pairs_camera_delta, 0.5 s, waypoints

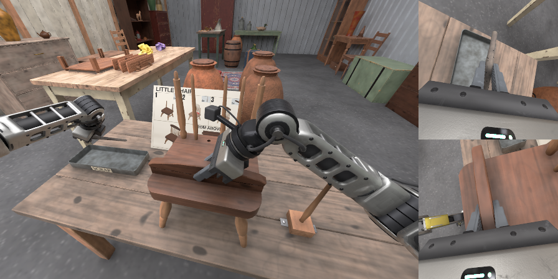R -20 78 380, -63 52 58, 21 -60 77, 22. L -477 -11 622, -54 40 74, 15 -82 55, 14. Base. Head 5 38. Camera 1112, 0 -79 -62

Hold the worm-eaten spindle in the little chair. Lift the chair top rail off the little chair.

R: position x=+0 y=-1 z=-1 grip=+20 | L: position x=+0 y=+0 z=+0 rotation rx=+0.1 ry=+0.0 rz=-0.1 grip=-14 | base forward=+0 left=+0 turn_left=+0.0 | head pan=+0.1 tilt=+0.0
